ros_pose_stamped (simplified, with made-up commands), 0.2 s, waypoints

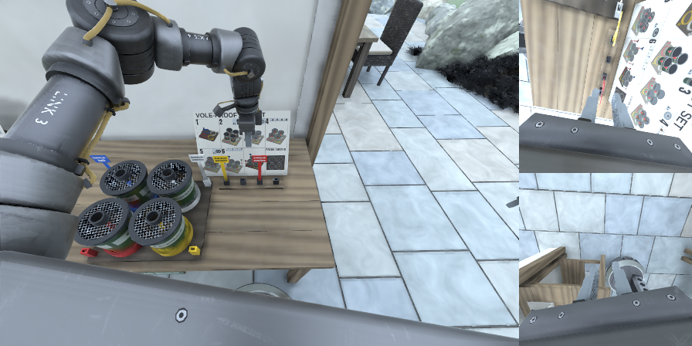R 411 -579 341, 0 0 -100, -91 -42 0, 26. L 603 119 290, 0 0 -100, 99 16 0, 24. Base. Camera 124 10 751, 60 9 -80, 14 -99 0
right_pose: {position: {x: 0.4106, y: -0.5789, z: 0.3410}, orientation: {x: 0.843, y: -0.538, z: -0.001, w: 0.000}}
right_gripper: {position: 0.0256}
left_pose: {position: {x: 0.6033, y: 0.1185, z: 0.2904}, orientation: {x: -0.650, y: -0.760, z: -0.001, w: 0.000}}
left_gripper: {position: 0.0240}
base: {forward: 0.0000, left: 0.0000, turn_left: 0.000}

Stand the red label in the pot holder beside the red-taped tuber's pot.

right_pose: {position: {x: 0.4107, y: -0.5787, z: 0.3411}, orientation: {x: 0.843, y: -0.538, z: -0.002, w: 0.000}}
left_pose: {position: {x: 0.6086, y: 0.0838, z: 0.2632}, orientation: {x: -0.650, y: -0.760, z: 0.000, w: -0.002}}
